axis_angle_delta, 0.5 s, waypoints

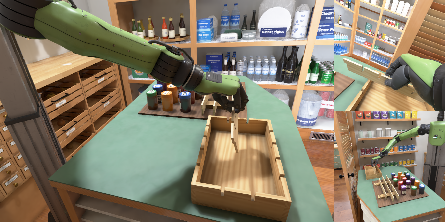R 451 -620 1028, 43 -3 -90, 65 -68 33, 0, tips 15 39 124, 24 54 125, 7 54 126, -10 41 58. Base. Camera 71 -988 1293, 39 80 -46, 88 -47 -8

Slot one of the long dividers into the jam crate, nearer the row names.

position: -6.4 -4.8 -1.1; rotation: 0.65 0.76 -0.03 16.5; thumb: 0.2 2.1 -0.9; index: -0.3 -1.0 -0.4; middle: -0.1 -1.0 -0.5; ring: 0.0 0.1 0.1
base: 0.0 0.0 0.0
